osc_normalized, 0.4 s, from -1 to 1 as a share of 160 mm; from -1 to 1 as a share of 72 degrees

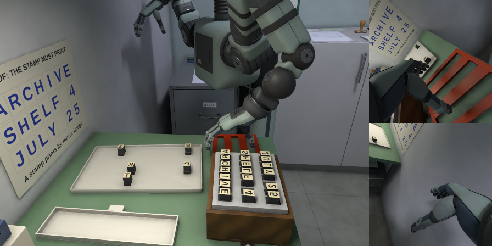R 282 -139 251, 0 0 -100, 100 0 0, 81, tips 13 -10 103, 18 89 104, 3 90 105, -11 90 102. L 233 384 37, 1 -4 -100, -89 46 -2, 81, tips 13 17 100, 18 -96 101, 4 -97 102, -10 -97 98. Base. Camera 547 906 425, -30 -83 -47, -93 37 -5

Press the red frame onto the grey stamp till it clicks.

[-0.001, -0.002, 0.000, 0.000, 0.000, 0.000, -1.00, 0.000, 0.000, 0.000, 0.000, 0.000, 0.000, 0.000, 0.000, 0.000, 0.000, 0.000, 0.000, -0.006, 0.002, -0.029, 0.000, 0.000, 0.000, -1.00, 0.000, 0.000, 0.000, 0.000, 0.000, 0.000, 0.000, 0.000, 0.000, 0.000, 0.000, 0.000, 0.000, 0.000, 0.000]
